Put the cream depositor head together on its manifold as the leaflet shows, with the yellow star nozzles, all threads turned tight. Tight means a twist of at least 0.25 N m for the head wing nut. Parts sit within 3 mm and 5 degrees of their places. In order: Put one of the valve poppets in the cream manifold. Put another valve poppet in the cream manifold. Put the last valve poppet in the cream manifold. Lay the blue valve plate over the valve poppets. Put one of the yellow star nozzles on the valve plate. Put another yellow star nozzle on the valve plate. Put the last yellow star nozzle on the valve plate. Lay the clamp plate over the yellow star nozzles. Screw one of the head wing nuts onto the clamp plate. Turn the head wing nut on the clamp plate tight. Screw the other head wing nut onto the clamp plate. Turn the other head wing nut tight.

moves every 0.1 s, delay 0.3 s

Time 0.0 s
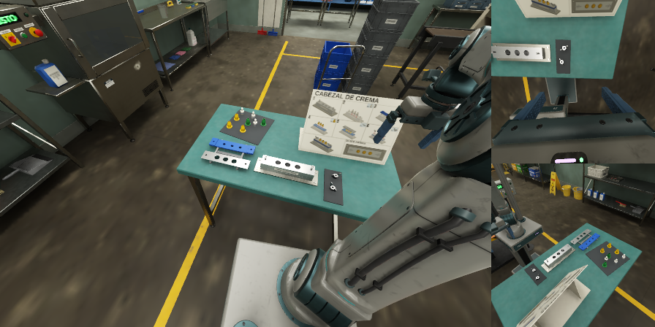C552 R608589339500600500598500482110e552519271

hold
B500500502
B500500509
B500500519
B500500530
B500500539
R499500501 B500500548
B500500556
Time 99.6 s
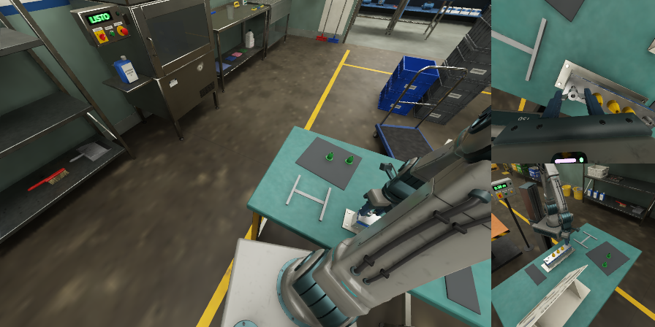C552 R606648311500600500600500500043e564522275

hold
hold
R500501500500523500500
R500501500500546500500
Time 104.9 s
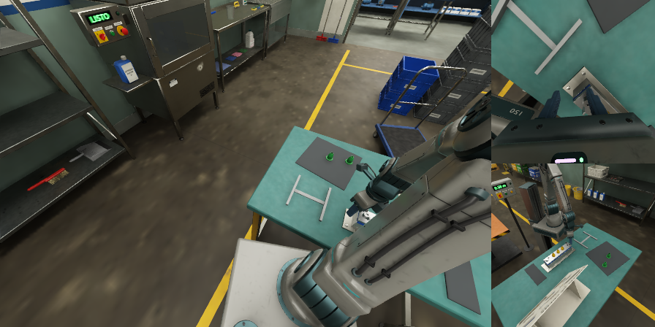C552 R601651314500600500592500539051e564522276

R483501474500484500500
R473500490499484500500
R472501510499483500500
R480500524500483500500
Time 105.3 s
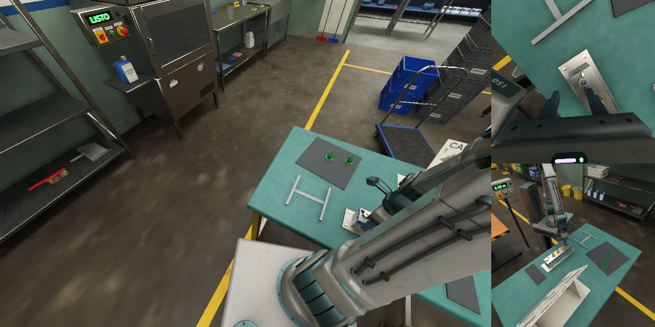C552 R603651301500600501581500559053e562520270

R497500529500483500500
R516500524500485500500e519505510
R529501508500490500500e522506504
R533501494
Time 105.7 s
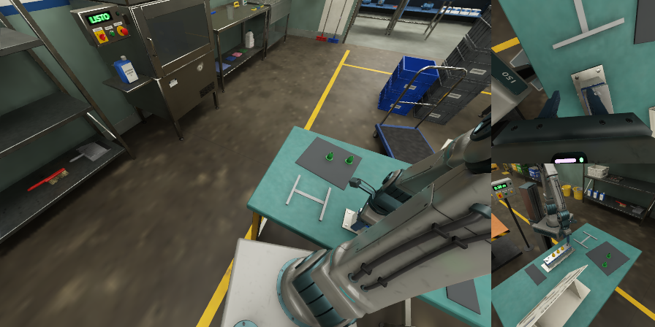C552 R596651308500600500565500576051e560520272

R522501496
R509501507
R501501510
R499501505
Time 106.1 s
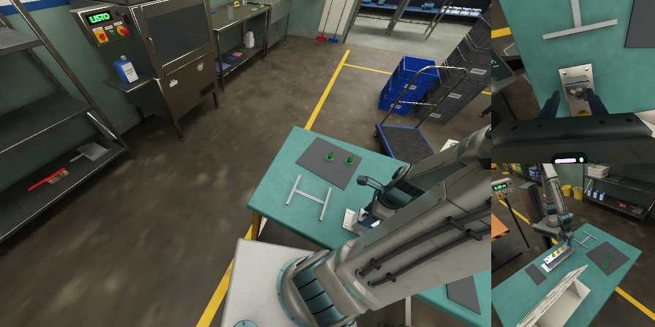C552 R606651308500600500558500582052e566522272

hold
hold
R500500500500500500472
hold
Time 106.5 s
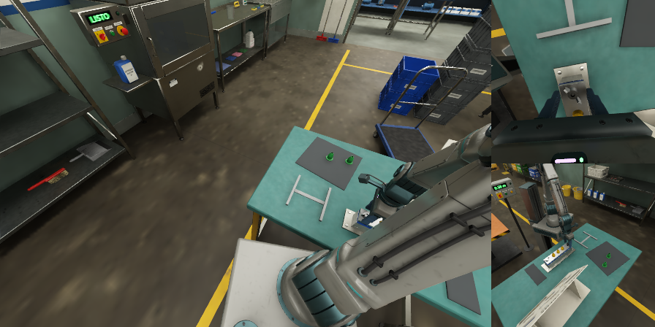C552 R607651311500600500558500582052e568523274

hold
hold
R500500500500509500500
R500500500500524500500
